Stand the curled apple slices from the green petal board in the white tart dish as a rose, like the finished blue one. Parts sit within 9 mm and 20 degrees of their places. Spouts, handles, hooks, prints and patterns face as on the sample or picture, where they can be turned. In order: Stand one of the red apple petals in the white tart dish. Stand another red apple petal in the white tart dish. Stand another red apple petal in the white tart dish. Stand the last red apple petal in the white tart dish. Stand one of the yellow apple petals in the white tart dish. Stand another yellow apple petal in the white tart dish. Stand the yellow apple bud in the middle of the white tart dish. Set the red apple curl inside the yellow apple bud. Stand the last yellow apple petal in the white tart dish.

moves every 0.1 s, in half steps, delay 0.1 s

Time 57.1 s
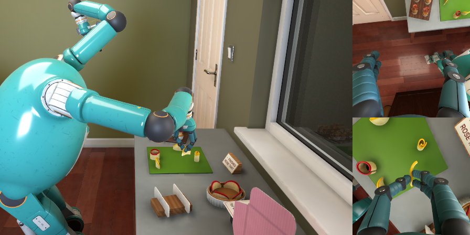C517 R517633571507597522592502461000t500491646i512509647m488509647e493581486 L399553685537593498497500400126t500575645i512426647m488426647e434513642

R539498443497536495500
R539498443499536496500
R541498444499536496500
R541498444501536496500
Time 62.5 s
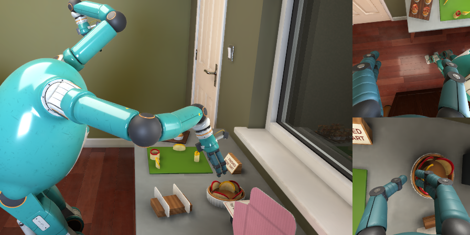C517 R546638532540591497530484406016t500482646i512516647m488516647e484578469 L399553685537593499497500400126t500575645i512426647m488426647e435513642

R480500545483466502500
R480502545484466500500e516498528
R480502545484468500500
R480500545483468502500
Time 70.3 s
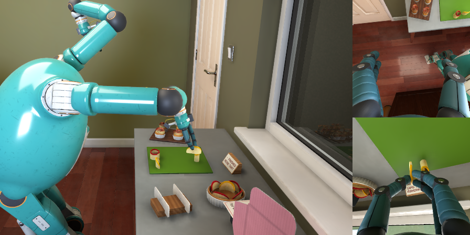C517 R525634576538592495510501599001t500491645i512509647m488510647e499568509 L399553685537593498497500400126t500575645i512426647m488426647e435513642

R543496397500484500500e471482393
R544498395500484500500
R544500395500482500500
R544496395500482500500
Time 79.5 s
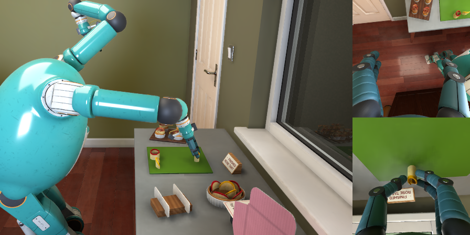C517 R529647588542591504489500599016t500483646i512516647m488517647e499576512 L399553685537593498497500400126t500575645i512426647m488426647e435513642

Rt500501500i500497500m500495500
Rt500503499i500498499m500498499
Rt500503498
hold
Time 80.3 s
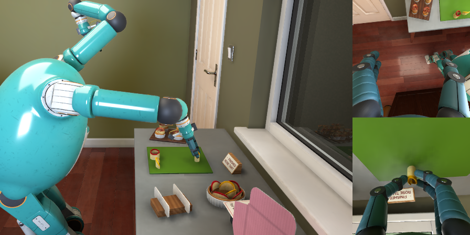C517 R529647588542591504489500599013t500485646i512514647m488515647e499576512 L399553685537593498497500400126t500575645i512426647m488426647e435513642

R501482494
R507472477
R514468456500498500500
R521474431500496500500
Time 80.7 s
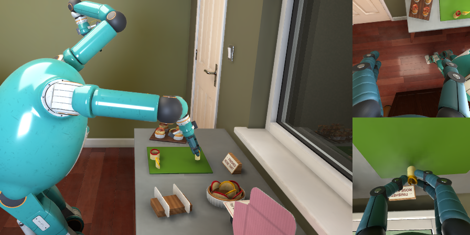C517 R530643585542591504489500599013t500485645i512514647m488515647e499574510 L399553685537593498497500400126t500575645i512426647m488426647e435513642

R526482411500496500500
R528486400500496500500
R531486396500494500500e469472407
R531486396500494502500e464470412
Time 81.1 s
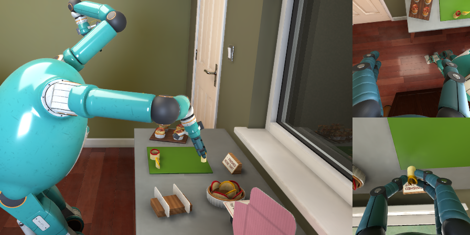C517 R535638567542591506486500599013t500485645i512514647m488515647e495570492 L399553685537593498497500400126t500575645i512426647m488426647e435513642

R531486396500494500500e461474420
R532488392498496500500e459476427
R532484394498496500500
R532486394500494500500
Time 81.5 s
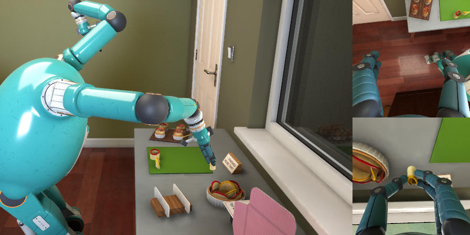C517 R542635544541591507482500598013t500485645i512514647m488515647e487564474 L399553685537593498497500400126t500575645i512426647m488426647e435513642

R532486394500494500500
R527486406500496500500
R524488419500496500500
R517492442
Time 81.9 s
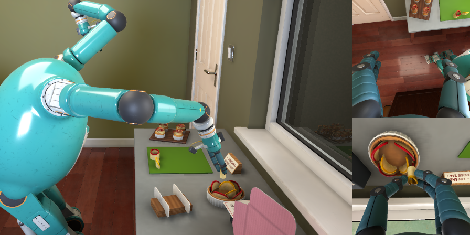C517 R549632522541591509478500598013t500485645i512514647m488515647e477560462 L399553685537593498497500400126t500575645i512426647m488426647e435513642

R509496467
R505498487
hold
R500500500
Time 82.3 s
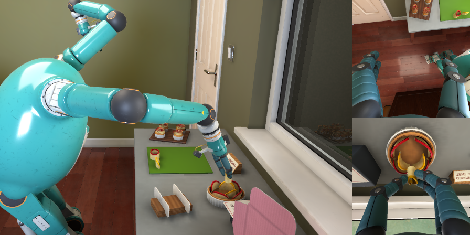C517 R552631513541591510477500597013t500485645i512514647m488515647e474559459 L399553685537593498497500400126t500575645i512426647m488426647e435513642

hold
R500502500
R500510498
R498520498
R498526500
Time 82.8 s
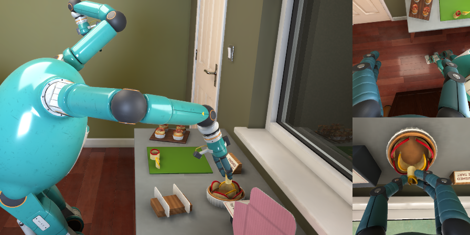C517 R552632513541591510477500597013t500485645i512514647m488515647e474559459 L399553685537593498497500400126t500575645i512426647m488426647e435513642

R500528500
R500528500
R500528500
R500526500
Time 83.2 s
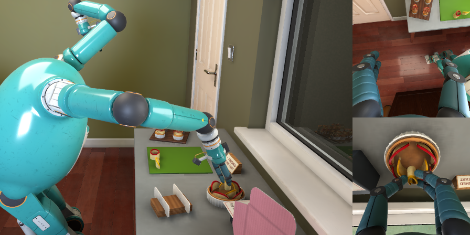C517 R551639513541591510477500597013t500485645i512514647m488515647e475561459 L399553685537593498497500400126t500575645i512426647m488426647e435513642

R500522500
R500516500
R502510500
hold
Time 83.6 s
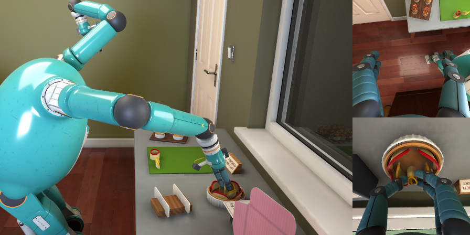C517 R551643513541591510477500597013t500485645i512514647m488515647e476563460 L399553685537593498497500400126t500575645i512426647m488426647e435513642

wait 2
R500502500t500501500m500499500
Rt500499500i500499500m500499500
Rt500498500i500502500m500502500
R498498500t500497500i500503500m500503500
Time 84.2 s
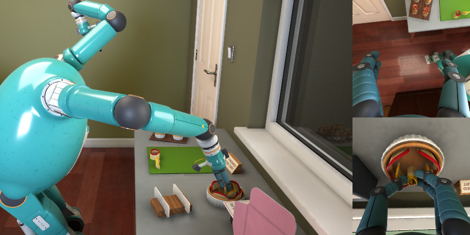C517 R552643513541591510477500597014t500484646i512514647m488516647e476563460 L399553685537593498497500400126t500575645i512426647m488426647e435513642

R498492500i500504500m500504500
R500484500t500498500i500504500m500502500
R500476502i500502500
R500472500
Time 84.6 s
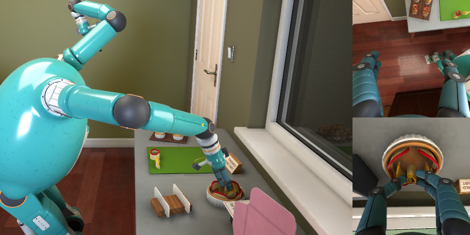C517 R551642513541591510477500597020t500481646i512518647m488519647e476563460 L399553685537593498497500400126t500575645i512426647m488426647e435513642

R500480500
hold
hold
hold
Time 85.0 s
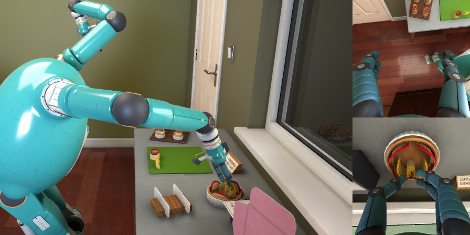C517 R551638513541591510477500597021t500481646i512519647m488519647e475561459 L399553685537593498497500400126t500575645i512426647m488426647e435513642

R500492502498498500500t500492500i500507500m500507500
R495484505496494499500t500486500i500514500m500514500
R486480515491484502500e503486503
R477482528485474503500
R466492544483468504500
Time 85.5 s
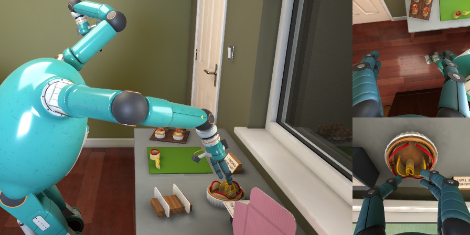C517 R550635514540591509471503596042t500470646i512529647m488529647e475560459 L399553685537593498497500400126t500575645i512426647m488426647e435513642

R458504550483468504500
R455504556483468504500
R452504557483466504500
R452506557483466504500
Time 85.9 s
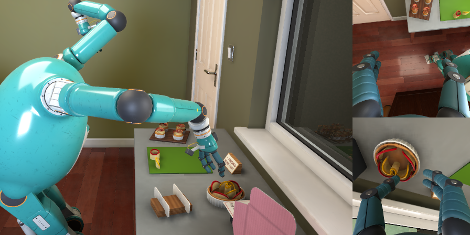C517 R541634525535593506449514585049t500467646i512533647m488533647e478560463 L399553685537593498497500400126t500575645i512426647m488426647e435513642

R452506557484466507500e527502535
R454506557484466507500
R452506557484466507500
R452506557486466507500
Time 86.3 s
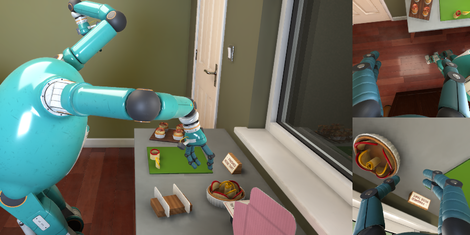C517 R531635537530595503428521566049t500467646i512533647m488533647e483561469 L399553685537593499497500400126t500575645i512426647m488426647e435513642

R452506557486466507500
R452506557487466505500
R454506559486466507500
R454506557486466507500e528502559
